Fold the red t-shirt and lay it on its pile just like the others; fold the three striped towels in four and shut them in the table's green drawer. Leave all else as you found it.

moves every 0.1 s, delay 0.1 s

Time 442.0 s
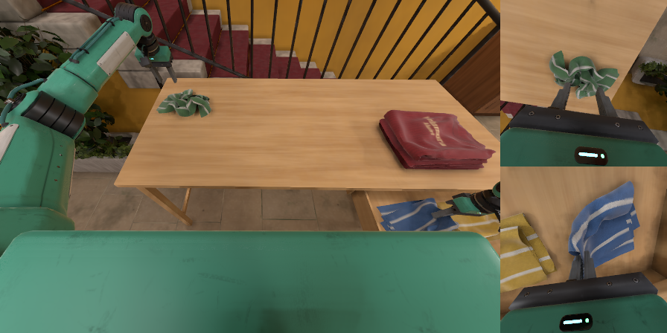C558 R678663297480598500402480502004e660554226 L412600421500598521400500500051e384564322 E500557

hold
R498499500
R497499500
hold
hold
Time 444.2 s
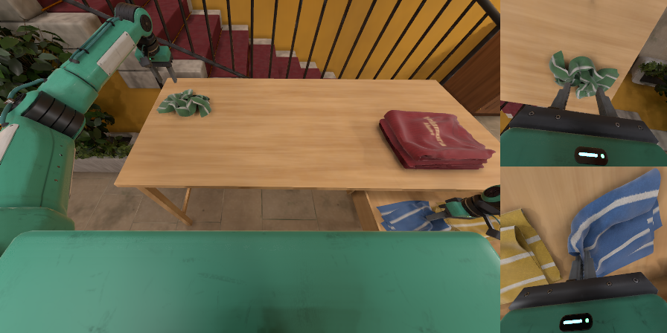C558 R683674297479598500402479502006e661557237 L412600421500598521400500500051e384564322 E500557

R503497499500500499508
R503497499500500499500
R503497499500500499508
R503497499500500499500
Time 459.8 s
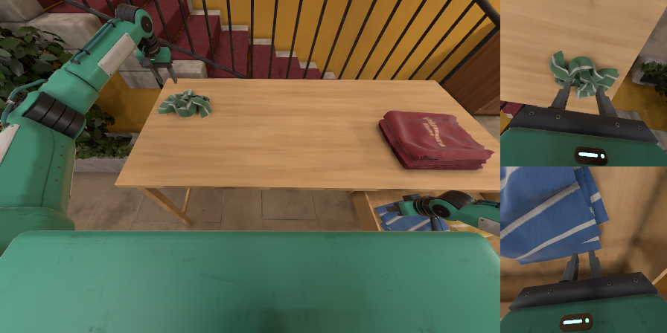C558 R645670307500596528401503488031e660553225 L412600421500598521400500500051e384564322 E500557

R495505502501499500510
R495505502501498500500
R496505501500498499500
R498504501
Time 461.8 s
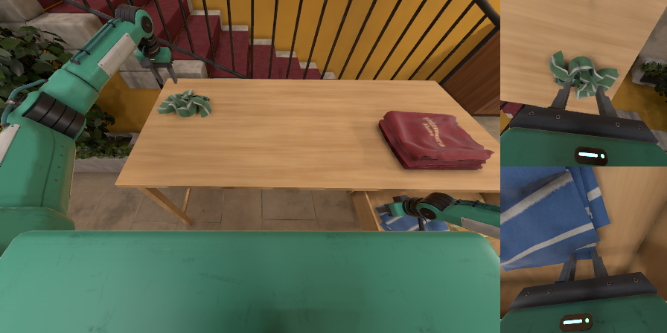C558 R643678309500596529401504485031e661556234 L412601421500598521400500500051e385564322 E500557

R504503499
R504503499500500499494
R504503499
R505503499500500499494
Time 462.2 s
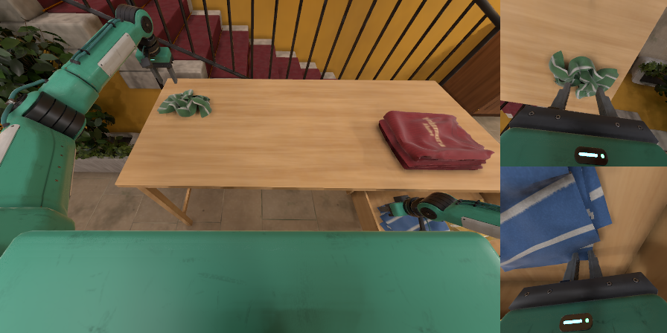C558 R644678310499596529401504485018e661556234 L412600421500598521400500500051e385564322 E500557

hold
R504502499500500499496
R504502499
R504502499500500499495
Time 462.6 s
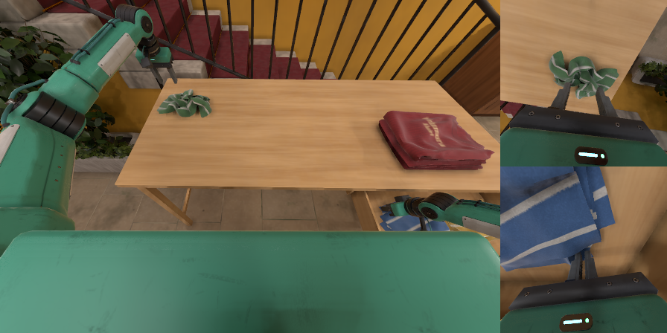C558 R645678310499596530401504485007e661556233 L412600421500598521400500500051e385564322 E500557

R504502499
hold
R502502499
hold
hold
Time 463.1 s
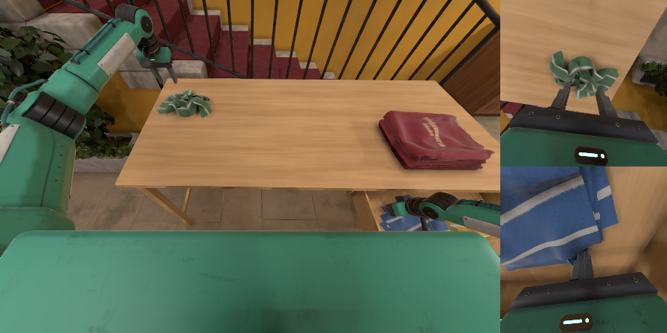C558 R646678310500596530401504485000e661556233 L412600421500598521400500500051e385564322 E500557

R501497498
R501491498
R500487500500500500500
R499486500500500500513
R501489498
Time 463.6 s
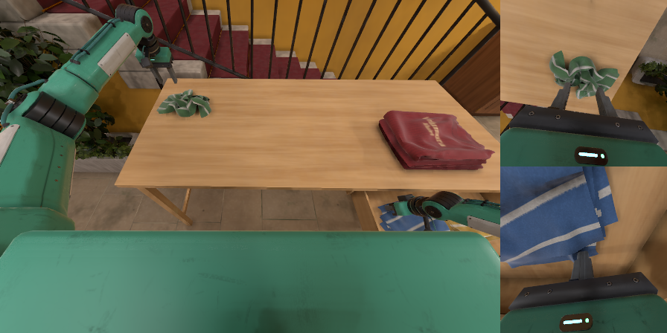C558 R646675309500596529401505485000e660555231 L412600421500598521400500500051e384564322 E500557

R502493498500500500517
R502494499
R503494499500500500512
R503494498
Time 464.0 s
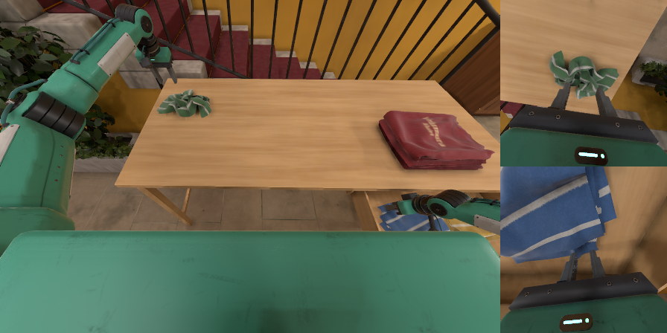C558 R647672309500596529401504485035e660553227 L412600421500598521400500500051e384564322 E500557

R503494498500500500513
R503493498
R502494498
R501496499
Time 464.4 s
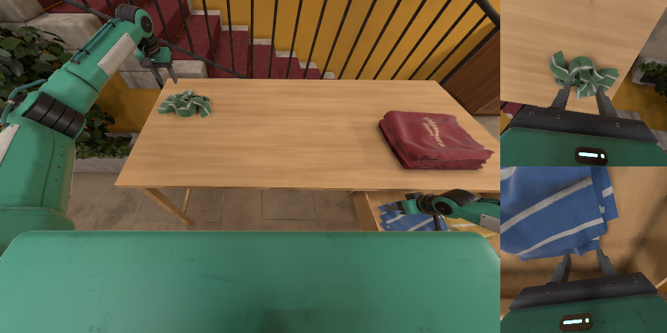C558 R649670309500596529401504485050e660553225 L412600421500598521400500500051e384564322 E500557

R500498499
hold
hold
hold
R501502502503502500493
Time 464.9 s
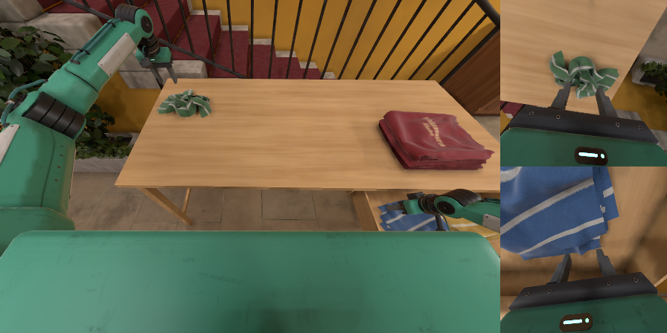C558 R649669308500596529401504485050e660552225 L412600421500598521400500500051e384564322 E500557

R502505504506503500486
R502507504507503501500
R501506504507503501500
R501506503
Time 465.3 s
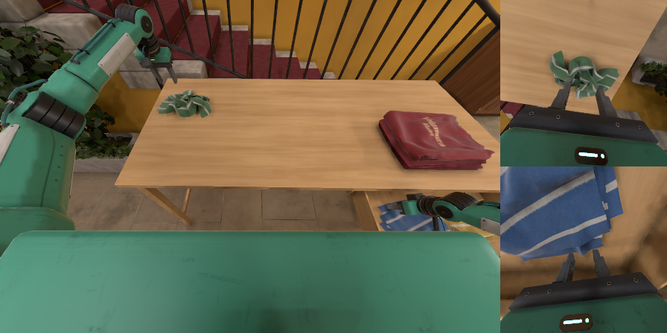C558 R650672310500593537401504489036e660553226 L412600421500598521400500500051e384564322 E500557

R500507502
R499508501
R499507501
R500506502
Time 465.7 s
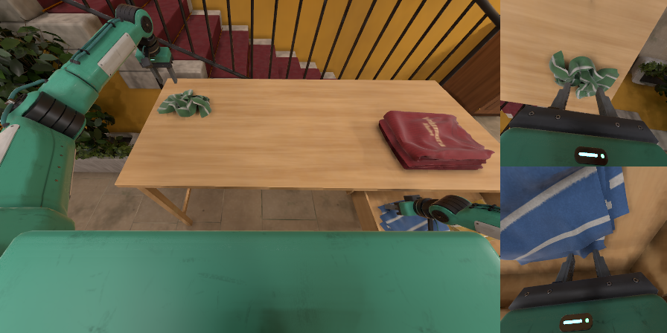C558 R650675311500592539401504490036e660554229 L412600421500598521400500500051e384564322 E500557

R499506502
hold
R499500499
hold
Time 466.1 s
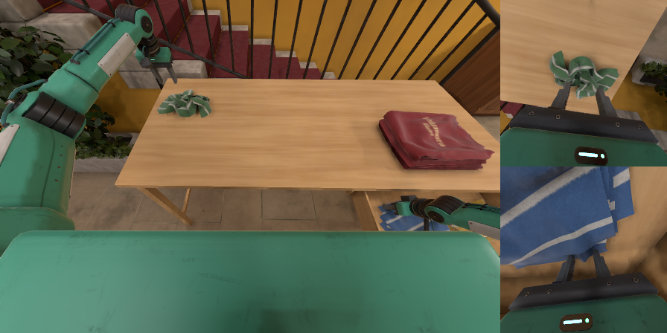C558 R650678312500592539401504490036e661555232 L412600421500598521400500500051e384564322 E500557

R500499499500500500492
hold
R499499500
hold
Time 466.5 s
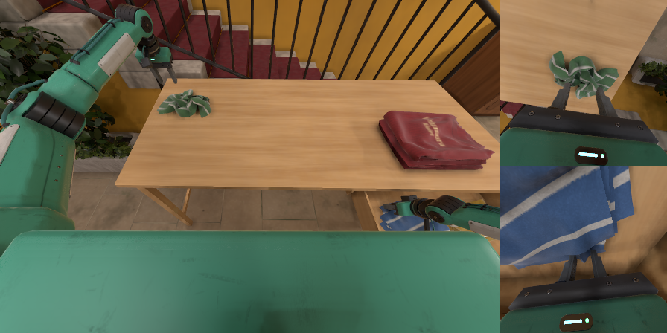C558 R650678312500592539401504490028e661555232 L412600421500598521400500500051e384564322 E500557

hold
R499499499501500500493
hold
hold
hold
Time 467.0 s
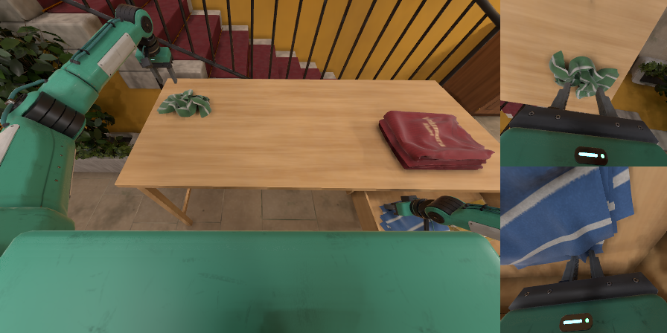C558 R650678312500592539401504490021e661555232 L412600421500598521400500500051e384564322 E500557

R500499499500500500493
hold
hold
hold
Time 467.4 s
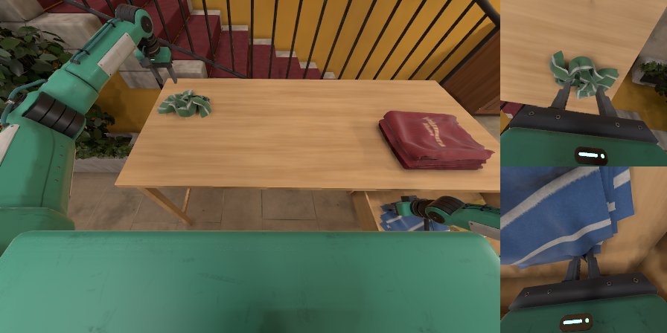C558 R650678312500592539401504490014e661555232 L412600421500598521400500500051e384564322 E500557

R499499500500500500494
hold
hold
hold
R499499499500500500495
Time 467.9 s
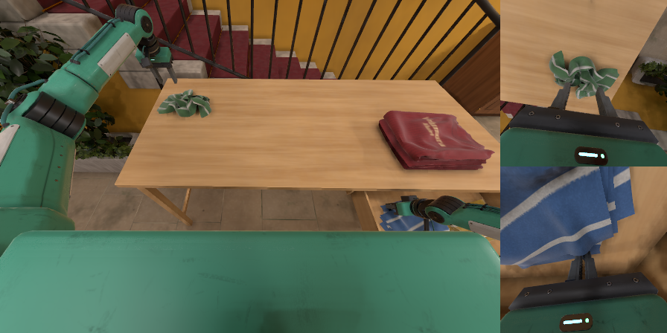C558 R650678312500592539401504490006e661555232 L412600421500598521400500500051e384564322 E500557

hold
hold
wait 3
R499492496
R499485493
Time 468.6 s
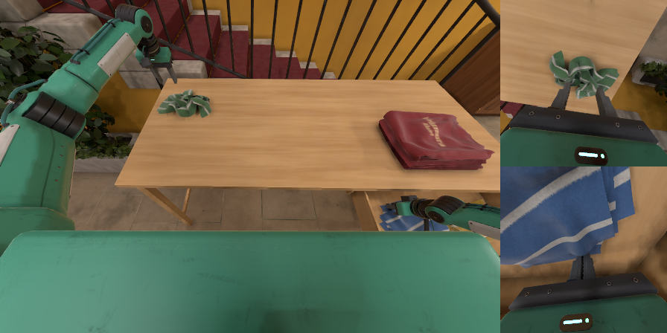C558 R650678312500592539401504490002e661555232 L412600421500598521400500500051e384564322 E500557

R498482492
R498483493
R498483493
R499483492
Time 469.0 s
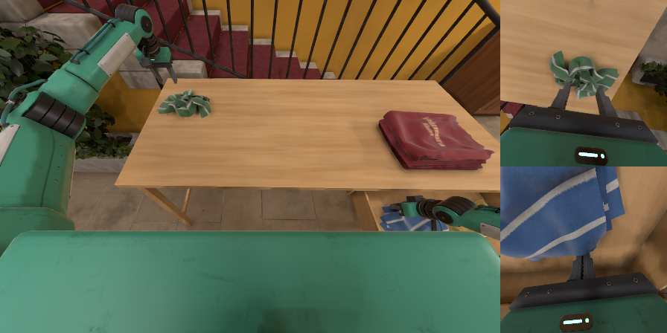C558 R650670309500592539401504490002e660552223 L412600421500598521400500500051e384564322 E500557

R498483492
R498482492
R498477492e496495479
R497471492500501500500e494496474
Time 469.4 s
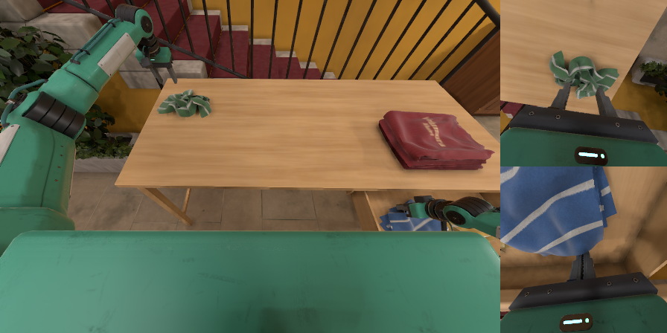C558 R650664306500592539401504490002e659549217 L412600421500598521400500500051e384564322 E500557

R497467492
R496467492499501501500
R496468492
R497468492
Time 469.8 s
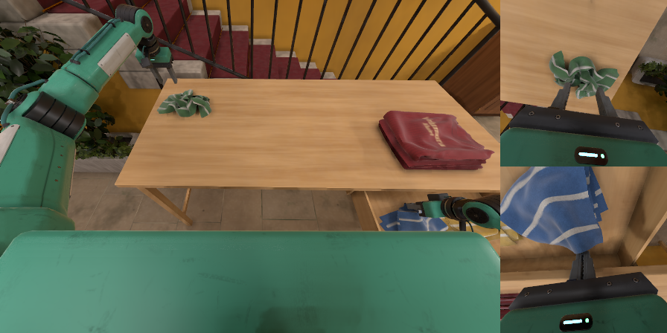C558 R649651303500592539400504492002e656546206 L412600421500598521400500500051e384564322 E500557

R497467492500501501500
R497467491e491495480
R497468491e491496481
R496467492500501500500e491496482
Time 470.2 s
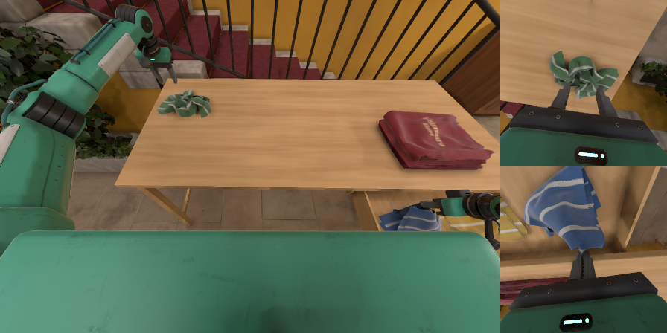C558 R648637299500593538400503493002e652542196 L412600421500598521400500500051e385564322 E500557

R496464495500502501500e492497485
R496462496e492497486
R495462497501501501500e492497486
R495462497502501501500e492499488
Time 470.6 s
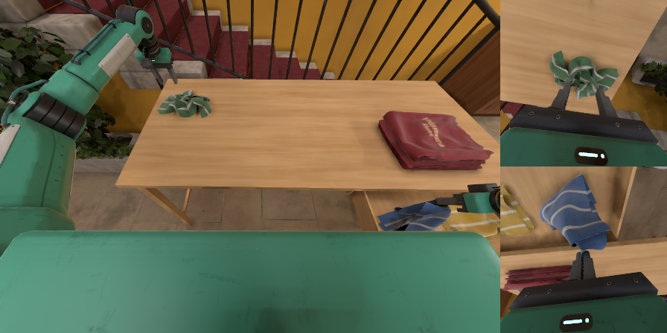C558 R646622297500593538400502494002e647541188 L412601421500598521400500500051e385565322 E500557

R496461497502501501500e493500489
R496461497501502501500
R495461497501502501500
R495461497
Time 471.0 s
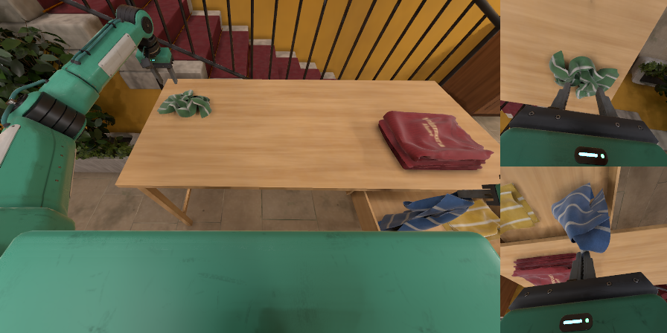C558 R645603296500592540400501497002e643540181 L412601421500598521400500500051e385565322 E500557

R495462496502501501500
R495462497e497502494
R495461497501501501500e499502497
R496464497501502501500e500501500
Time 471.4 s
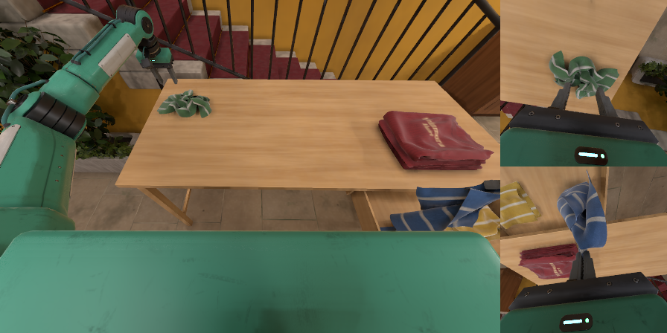C558 R643589295500591541400501498002e641539178 L412601421500598521400500500051e385565322 E500557

R497478498
R499492499
hold
hold
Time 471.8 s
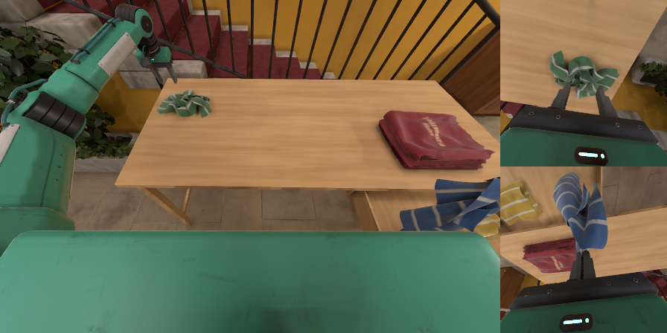C558 R642578294500591542400500500002e641539178 L412600421500598521400500500051e385564322 E500557

hold
R499499498
hold
hold
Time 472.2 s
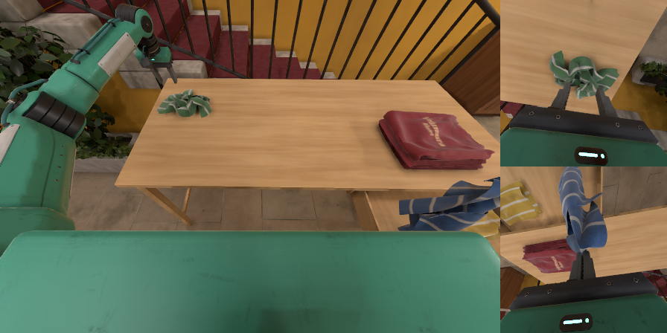C558 R642578294500591542400500500002e641539178 L412600421500598521400500500051e385564322 E500557

hold
hold
hold
hold
